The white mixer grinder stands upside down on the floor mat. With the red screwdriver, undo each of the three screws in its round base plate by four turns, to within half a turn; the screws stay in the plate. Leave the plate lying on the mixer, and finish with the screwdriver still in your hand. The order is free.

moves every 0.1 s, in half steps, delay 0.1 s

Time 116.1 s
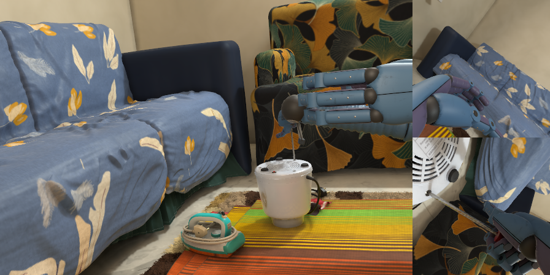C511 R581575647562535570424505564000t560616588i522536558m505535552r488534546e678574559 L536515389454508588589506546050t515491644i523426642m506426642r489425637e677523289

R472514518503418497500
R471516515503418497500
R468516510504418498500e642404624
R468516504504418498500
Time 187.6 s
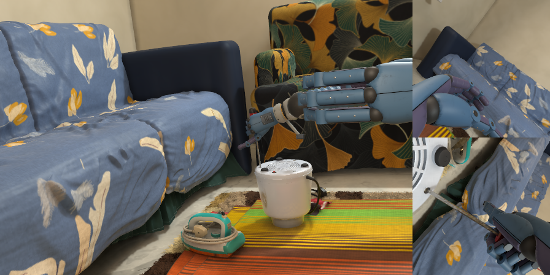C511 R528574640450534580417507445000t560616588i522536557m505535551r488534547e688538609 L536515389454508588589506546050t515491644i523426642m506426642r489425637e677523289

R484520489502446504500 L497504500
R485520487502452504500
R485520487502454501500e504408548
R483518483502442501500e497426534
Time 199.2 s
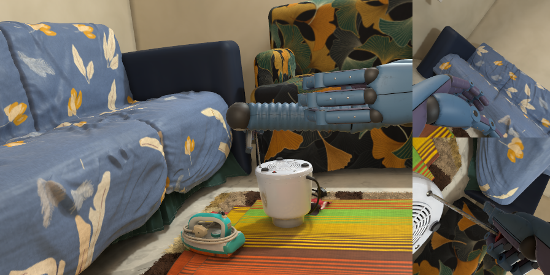C511 R551575632580535549446507584000t560616588i522536558m505535552r488533546e637560561 L536515389454508588589506546050t515491644i523426642m506426642r489425637e678523289

R481516526504420495500e651516576
R476516522504418495500
R473516519504418495500
R470516514505418497500
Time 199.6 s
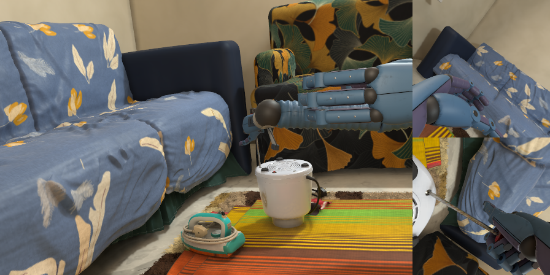C511 R545575639541535584409506542000t560616588i522536558m505535552r488533546e661564572 L536515389454508588589506546050t515491644i523426642m506426642r489425637e678523289

R470516511504418498500e629444613
R469516505504418498500e619422623
R467516501504418498500e603402625
R467516495504416501500e586382627
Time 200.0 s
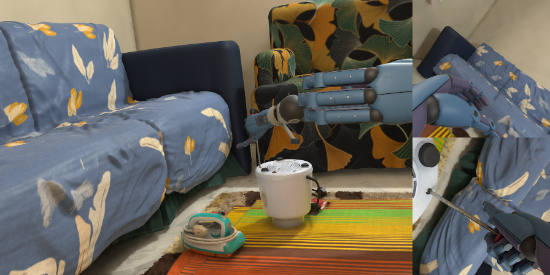C511 R535575642489534593401507486000t560616588i522536558m505535551r488534546e682555591 L536515389454508588589506546050t515491644i523426642m506426642r489425637e677523289

R468516491504418501500
R477518490503430500500
R482518493502444501500
R485518493502452501500
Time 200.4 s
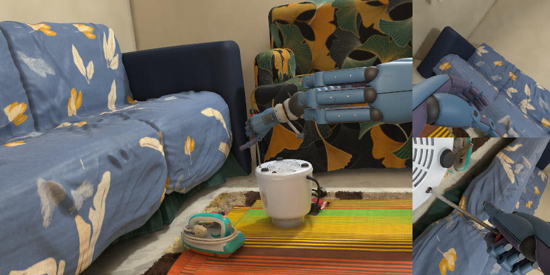C511 R526575639442533574423508437000t560616588i522536558m505535551r488534547e688532614 L536515389454508588589506546050t515491644i523426642m506426642r489425637e677523289

R487518491502454501500
R488518490502454501500
R489516488500452503500e505416541
R489516488500452503500e508440528
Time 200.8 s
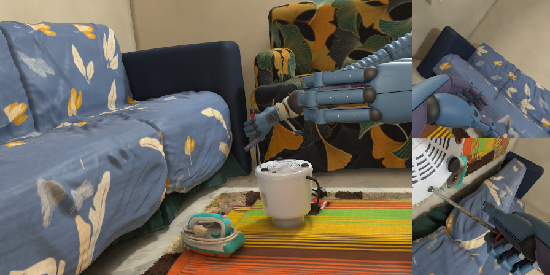C511 R523575636421533552447507415000t560616588i522536558m505535551r488534547e682512626 L536515389454508588589506546050t515491644i523426642m506426642r489425637e677523289

R489518482502444501500e502454520
R488518477502432501500e484458515
R491518474502422501500
R495518472502418501500
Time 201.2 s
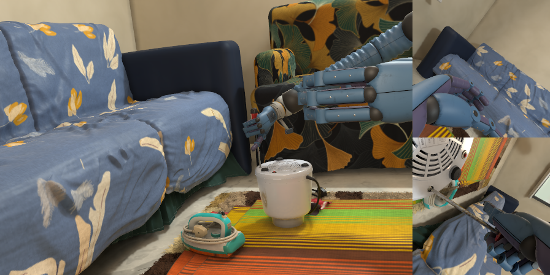C511 R520575630407533517485507401000t560616588i522536558m506535551r488533547e673505628 L536515389454508588589506546050t515491644i523426642m506426642r489425637e677523289

R498520475502426501500
R498520480502440501500
R498510490500460503500
R497494497500480503500
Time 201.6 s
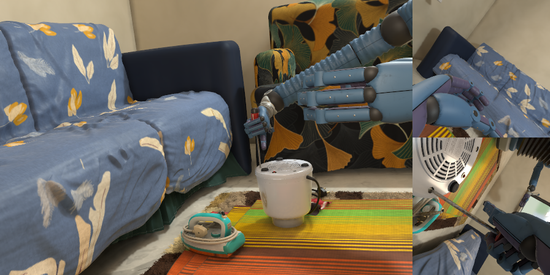C511 R520575621411534469535507406000t560616588i522537558m506535552r488533546e653506622 L536515389454508588589506546050t515491644i523426642m506426642r489425637e677523289

R496486502
R496488505
hold
R496510505
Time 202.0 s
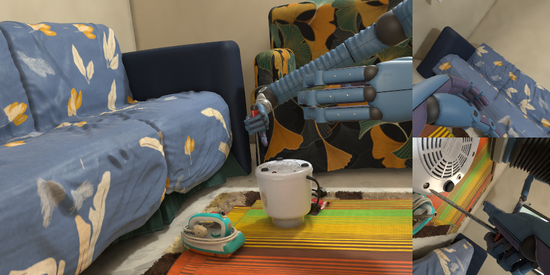C511 R520572620414533462543508410000t560616588i522537558m506535552r489533547e650505622 L536515389454508588589506546050t515491644i523426642m506426642r489425637e678523289

hold
hold
R494508513498524499500
R492510525498550496500
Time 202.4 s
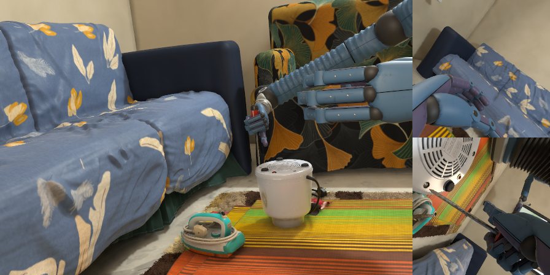C511 R520572620413532463541508409000t560616588i522537558m506535552r489533547e650505622 L536515389454508588589506546050t515491644i523426642m506426642r489425637e678523289

R500508534498570499500e654452560
R501504535500582500500
R510506535500582500500
R512504529500570500500
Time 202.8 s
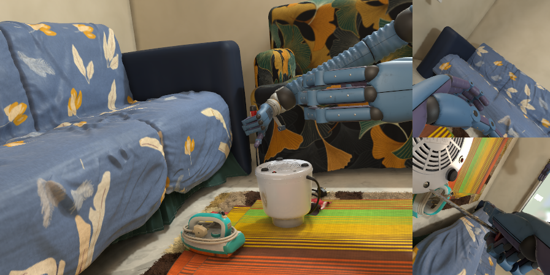C511 R519573629406533511491507401000t560616588i522537558m506535552r489533547e668503628 L536515389454508588589506546050t515491644i523426642m506426642r489425637e678523289

R513504525500560500500
R512504523500558500500
R513506519500556500500
R515506516500552500500e586564473
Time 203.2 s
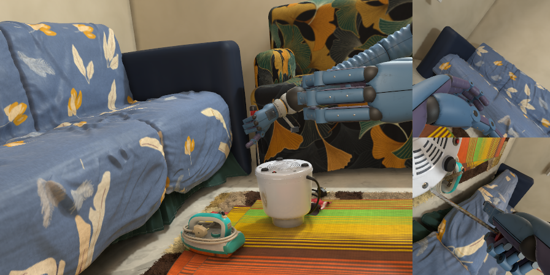C511 R522572635420534550450507414000t560616588i522537558m506535552r489533547e681508627 L536515389454508588589506546050t515491644i523426642m506426642r489425637e677523289

R517506514500550500500e578580461
R518506516500550500500e564584452
R517504514500556500500e548588444
R525506514502572501500e527604423
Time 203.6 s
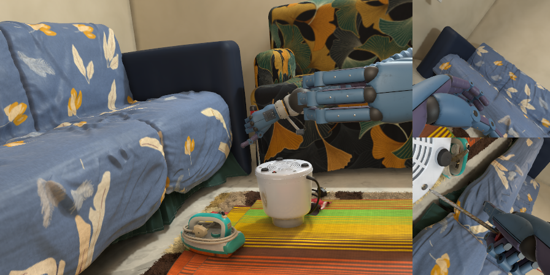C511 R527572639442534574423507437000t560616588i522537558m506535552r489533547e688525618 L536515389454508588589506546050t515491644i523426642m506426642r489425637e677523289

R535508511502590501500e500614405
R542506507502602501500
R543502500503606500500
R543506490501610498500e401570394
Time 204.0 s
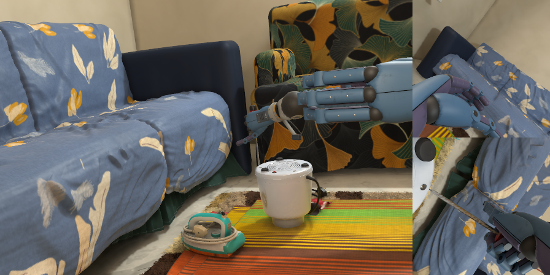C511 R537573642497534594400507494000t560616588i522537558m506535552r489533547e682549598 L536515389454508588589506546050t515491644i523426642m506426642r489425637e677523289

R540504481503612500500e379544402
R533504470503614500500e364520410
R525504461501614498500e356496422
R514502462501600498500e369488422 L499504502
